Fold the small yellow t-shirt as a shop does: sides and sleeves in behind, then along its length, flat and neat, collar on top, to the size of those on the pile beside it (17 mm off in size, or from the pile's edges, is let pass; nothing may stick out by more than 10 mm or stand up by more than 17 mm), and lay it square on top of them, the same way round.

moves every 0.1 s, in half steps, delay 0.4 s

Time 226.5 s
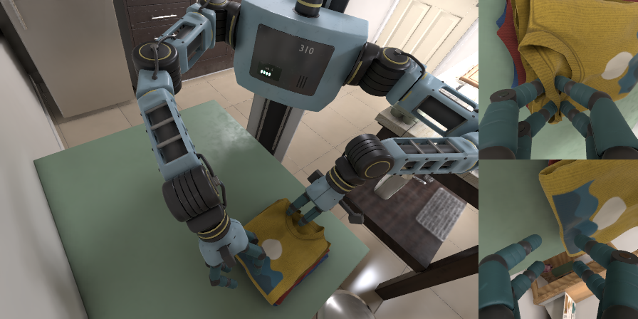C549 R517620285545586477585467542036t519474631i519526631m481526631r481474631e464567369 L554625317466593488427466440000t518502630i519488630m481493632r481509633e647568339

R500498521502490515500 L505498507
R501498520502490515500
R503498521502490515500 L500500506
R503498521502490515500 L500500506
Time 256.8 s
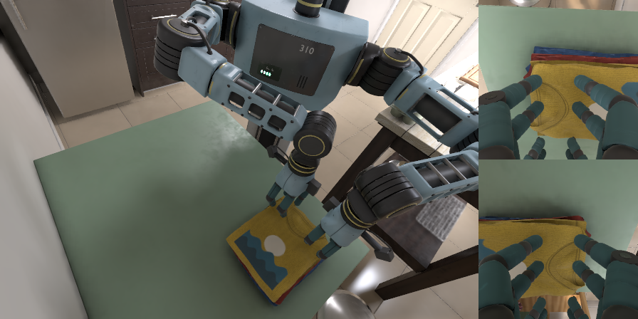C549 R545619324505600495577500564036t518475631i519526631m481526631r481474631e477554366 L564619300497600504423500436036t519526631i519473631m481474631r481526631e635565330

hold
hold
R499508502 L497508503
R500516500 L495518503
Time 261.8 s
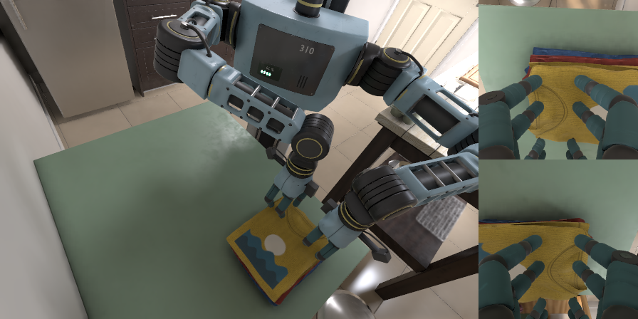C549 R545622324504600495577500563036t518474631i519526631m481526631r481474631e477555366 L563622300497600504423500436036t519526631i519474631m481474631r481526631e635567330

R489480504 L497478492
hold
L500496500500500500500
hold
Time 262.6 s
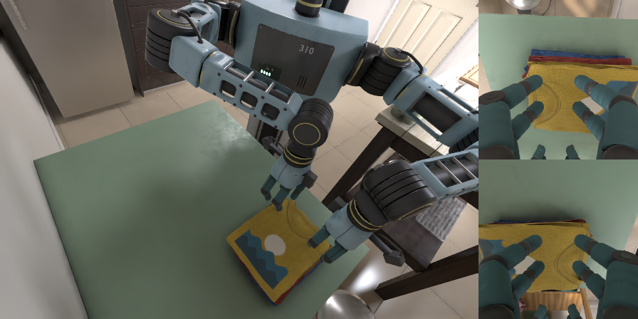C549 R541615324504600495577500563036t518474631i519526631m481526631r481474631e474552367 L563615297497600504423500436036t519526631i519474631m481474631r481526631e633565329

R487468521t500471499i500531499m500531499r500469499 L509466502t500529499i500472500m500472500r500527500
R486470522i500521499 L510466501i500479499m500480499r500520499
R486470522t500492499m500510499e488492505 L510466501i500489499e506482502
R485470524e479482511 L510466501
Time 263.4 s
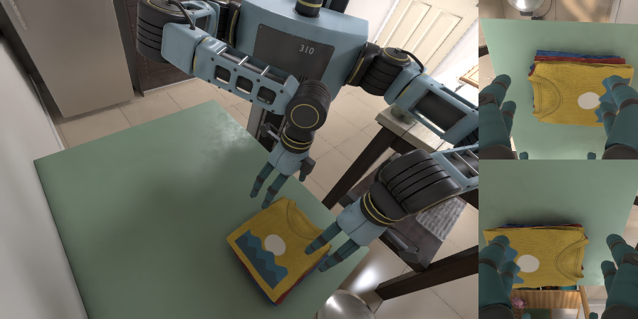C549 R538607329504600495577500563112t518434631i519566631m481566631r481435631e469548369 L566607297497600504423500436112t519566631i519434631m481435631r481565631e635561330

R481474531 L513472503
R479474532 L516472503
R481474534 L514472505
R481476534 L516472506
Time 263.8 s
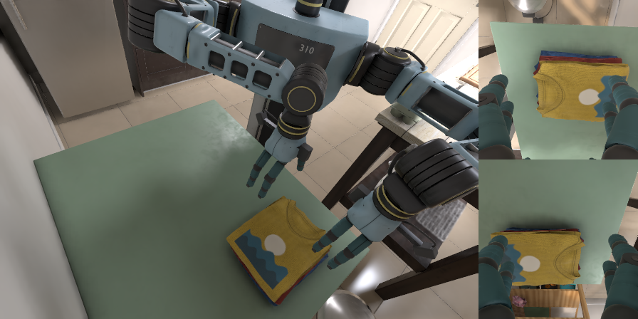C549 R535603334504600495577500564112t518434631i519566631m481566631r481434631e465545371 L568602297497600504423500436112t519566631i519434631m481434631r481566631e636560331

R481476537 L516474506
R480476538 L517474505
R478476540 L519474506
R477478541502500501500 L519474509
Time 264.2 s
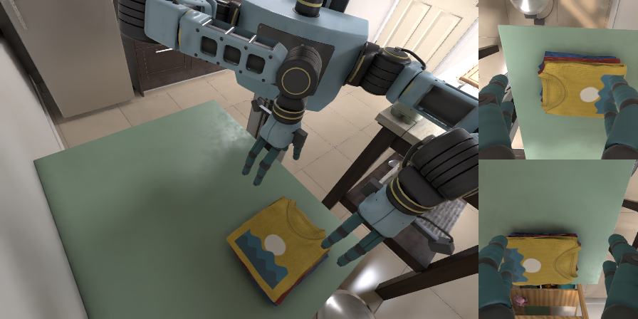C549 R532599338505600494577500564112t518434631i519566631m481566631r481434631e460542374 L570598297497600504423500436112t519566631i519434631m481434631r481566631e638558332

R479478542 L519476509
R479478542 L519476509
R477480544502500501500 L522476509
R477480547 L522476509
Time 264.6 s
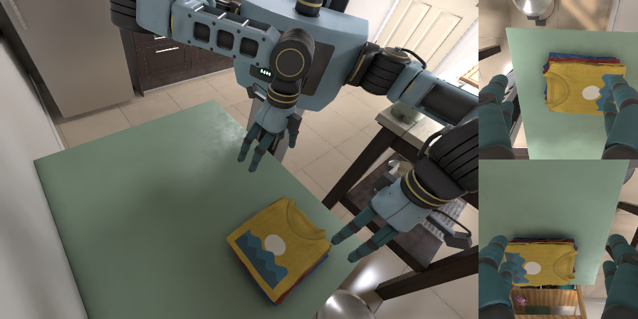C549 R529595344505600494577500564112t518434631i519566631m481566631r481434631e455540378 L574593297497600504423500436112t519566631i519434631m481434631r481566631e640557333

R476480548502500501500 L520478510
R475480550 L522478511
R476482548 L522480511
R482488535502500501500 L515486508
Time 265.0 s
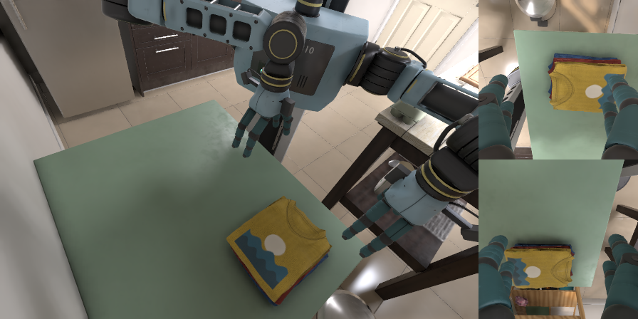C549 R525592351504600495577500564112t518434631i519566631m481566631r481434631e451539382 L577589298497600504423500436112t519566631i519434631m481434631r481566631e642557335

L509492505
hold
hold
hold
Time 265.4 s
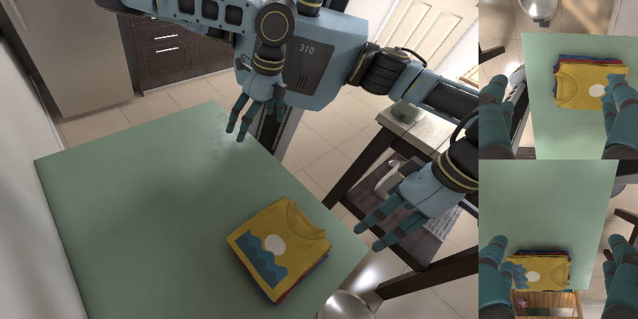C549 R521588360504600495577500564112t518434631i519566631m481566631r481434631e447538386 L581586300497600504423500436112t519566631i519434631m481434631r481566631e644556336

hold
hold
hold
hold
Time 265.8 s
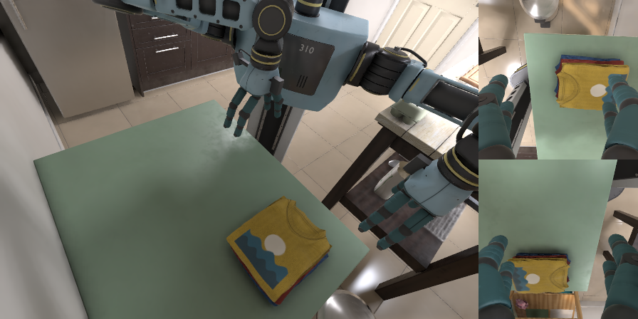C549 R521588360503600496577500564112t518434631i519566631m481566631r481434631e446537386 L582585300497600504423500436112t519566631i519434631m481434631r481566631e644556337

hold
hold
hold
hold
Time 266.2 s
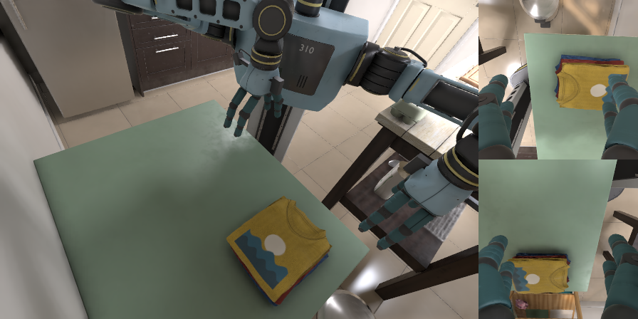C549 R521588360503600496577500564112t518434631i519566631m481566631r481434631e446537386 L582585300497600504423500436112t519566631i519434631m481434631r481566631e644556337

hold
hold
hold
hold
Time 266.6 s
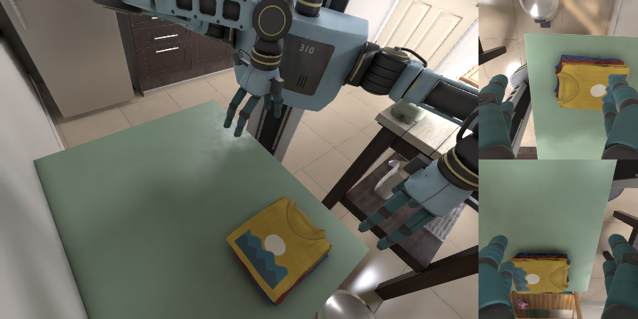C549 R521588360503600496577500564112t518434631i519566631m481566631r481434631e446537386 L582585300497600504423500436112t519566631i519434631m481434631r481566631e644556337

done
